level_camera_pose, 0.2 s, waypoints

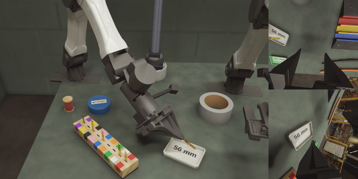R 123 517 504, 59 56 -59, 57 -80 -19, 0. L 315 466 468, -2 100 2, 98 3 -19, 75. Camera 583, 0 59 81, 100 0 0
R531629376559556441557420481000 L579617367498600502598503481075

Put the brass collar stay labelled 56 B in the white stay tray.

R532634375559556441558420481000
